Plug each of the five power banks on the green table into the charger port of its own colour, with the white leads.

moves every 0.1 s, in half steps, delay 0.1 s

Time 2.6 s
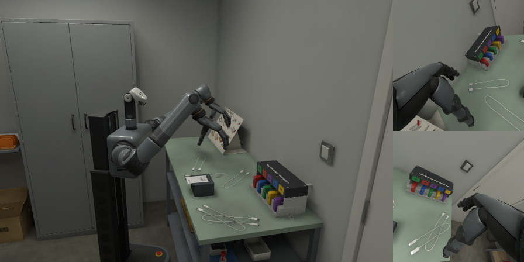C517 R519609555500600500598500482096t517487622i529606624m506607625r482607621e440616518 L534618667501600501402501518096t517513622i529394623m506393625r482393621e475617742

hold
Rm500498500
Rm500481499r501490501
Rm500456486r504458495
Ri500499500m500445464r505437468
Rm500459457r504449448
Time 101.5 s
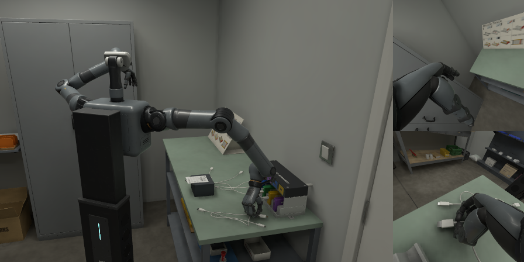C517 R574695547531594485422516439000t516536608i524550609m506544572r487540565e529577554 L392568716499600501469501405096t517513622i529394623m506393625r482393621e310567667

R498458500t502508496i500493495m500500497r500500497
R500474500m500500497r500500497
Rm500500497r500500497
hold
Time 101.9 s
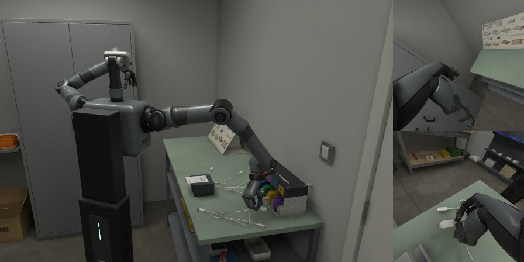C517 R574688547531594485423516439000t516537608i524550609m506544569r487540561e528572555 L391568716500600501469501405096t517513622i529394623m506393625r482393621e310567667

Rt502508496m500500497r500501497
hold
Rm500500497
R498496504m500501498r500501499
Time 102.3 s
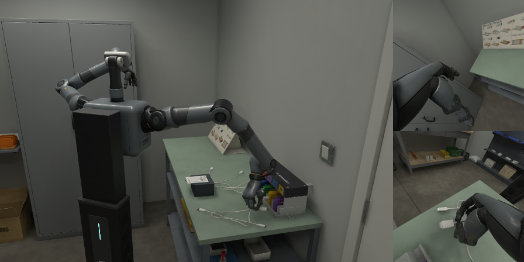C517 R574688547531594485422516439000t516537608i524550609m506544566r487541558e528572555 L392568716499600501469501405096t517513622i529394623m506393625r482393621e310567667

R494486517502492500500
R490474533502482502500
R486460553504474502500t502509496i499492495r500501499
R482448568506468503500
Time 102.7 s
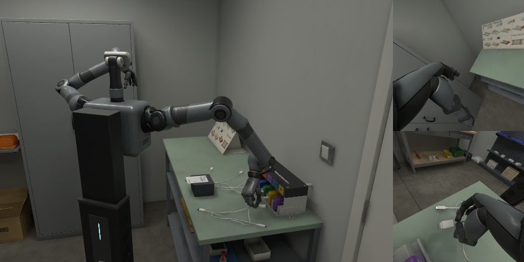C517 R572685552531594489428516433000t516537608i524550609m506545564r487542557e527565557 L392568715499600501469501405096t517513622i529394623m506393625r482393621e310567667

R480442576506464505500t502511495i499490494
R479442578504462504500t503512494i499489492
R480446572504464504500t503513493i499488491
R485454565503470506500t504515492i499486490
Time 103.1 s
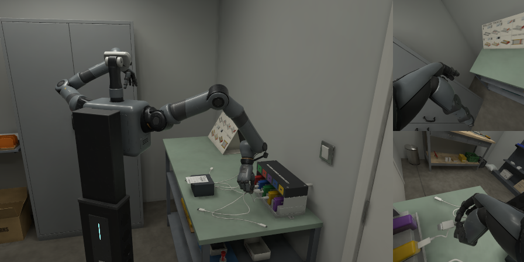C517 R568672569530595501448517416000t516537608i524550609m506545564r486543556e522553562 L391568716499600501469501405096t517513622i529394623m506393625r482393621e310567667

R500472552504476504500t504516491i499485489
R515490542504482502500
R521504526502490502500t503512493i499489491m500500499
R517510510t502508496i499492494
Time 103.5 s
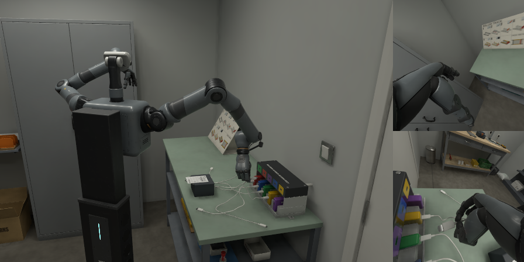C517 R568667580527596508462518409000t516537608i524550609m506545564r486543556e522553562 L391568716500600501469501405096t517513622i529394623m506393625r482393621e310567667

R512508501
hold
R500500502t502507497i499493496
Rt502505498i500495497m500500502r500500501
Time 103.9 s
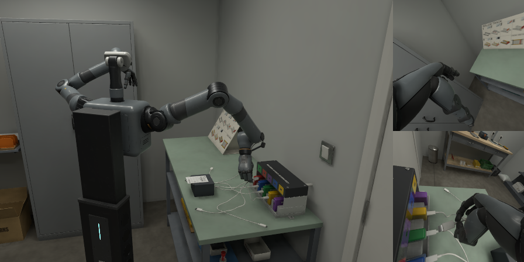C517 R570669580526596508463518409000t516537608i524550609m506545563r486543556e523555561 L392568716499600501469501405096t517513622i529394623m506393625r482393621e310567667

Rm500499503r500499503
hold
Rm500500503r500499503
hold
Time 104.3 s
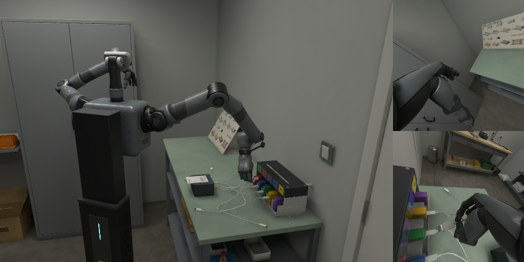C517 R570669581526596508463518409000t516537608i524550610m506544566r487542559e524555561 L392568716499600501469501405096t517513622i529394623m506393625r482393621e310567667

hold
hold
hold
hold
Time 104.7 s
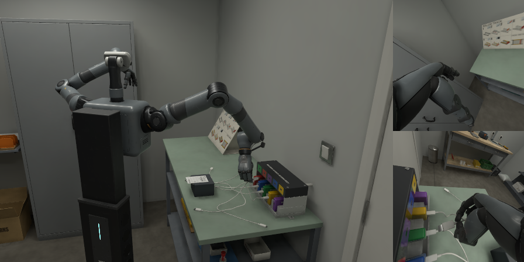C517 R570669581526596508463518409000t516537608i524550610m506545567r487541560e523555561 L392568716500600501469501405096t517513622i529394623m506393625r482393621e310567667

R514500504501504506500
R530500505501510512500
R539500508500514516500
R541500509502516518500m500499501
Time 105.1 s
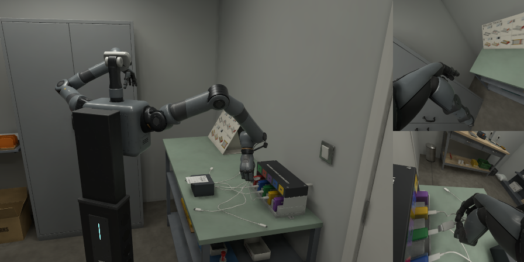C517 R574669581521598507457515411000t516537608i524550610m506545567r487541560e526562560 L391568716500600501469501405096t517513622i529394623m506393625r482393621e310567667

R539500508502514516500
R533500508503510512500
R523498507501506506500r500500501
R518498504m500500501
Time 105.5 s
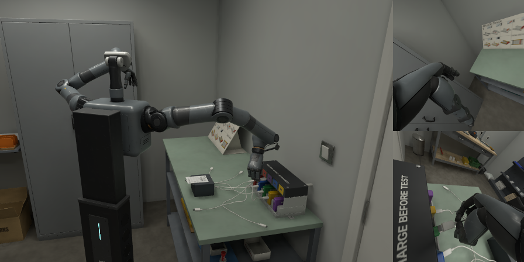C517 R582669583510599507448511416000t516537608i524550610m506544568r487541560e530575558 L392568716500600501469501405096t517513622i529394623m506393625r482393621e310567667

R514500504
R514500504
R516500504
R517500506
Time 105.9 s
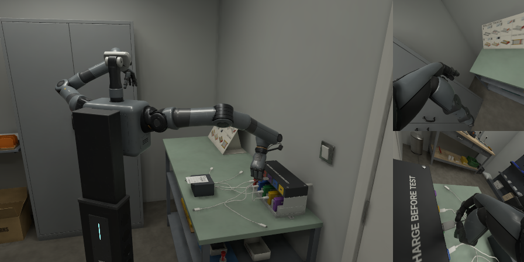C517 R584669584510599507447511416000t515538608i524550610m506544569r487542561e530578559 L391568716500600501469501405096t517513622i529394623m506393625r482393621e310567667

Ri500494496
Rt503505497i499493495
Rm500500499
Rt504506497i500492495
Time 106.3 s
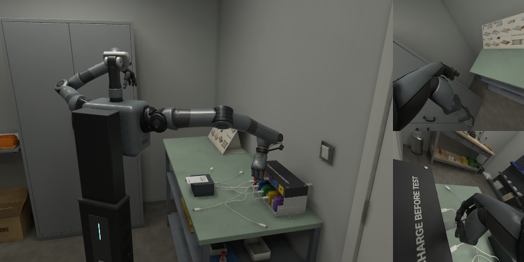C517 R585669584510599507447511416000t514539607i524551610m506544569r487542561e531579559 L391568715500600501469501405096t517513622i529394623m506393625r482393621e310567667

R510500501t504506497i499491494
R512500503501494492500t504503498i500494496
R514500504500488486500m500500501
R516500504500482482500
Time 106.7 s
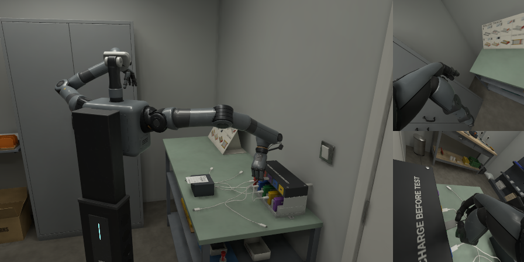C517 R586669585514599507451513414000t514540607i524551610m506544568r487542561e530577559 L391568715500600501469501405096t517513622i529394623m506393625r482393621e310567667

R516500504500480480500m500500502r500499501
R518498504500486484500
R521498506501492490500
R527498509
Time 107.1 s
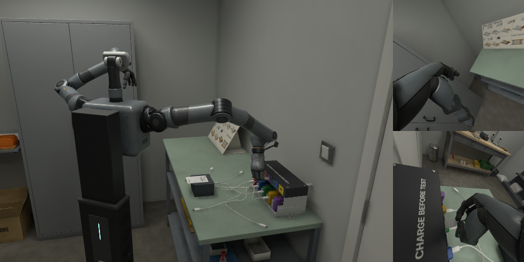C517 R587668585524597509462518409000t514539607i524552610m506544570r487541562e529572558 L391568715500600501469501405096t517513622i529394623m506393625r482393621e310567667

R527500511
hold
Rt504504498i499490496m500500499
R520500504t504505497i499489495
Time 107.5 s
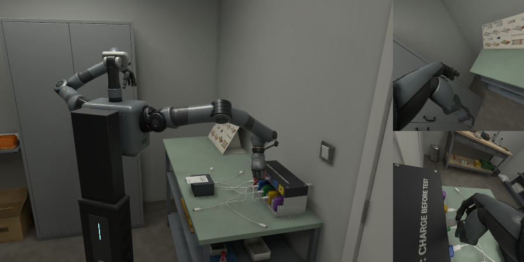C517 R587668585523597509462517409000t514539607i524553610m506544570r487541562e529573558 L390568715500600501469501405096t517513622i529394623m506393625r482393621e310567667

R514500502
R508500499t504507496i499489493m500500499r500501499
R502500498
Rt504508495i499488493m500500499r500501498
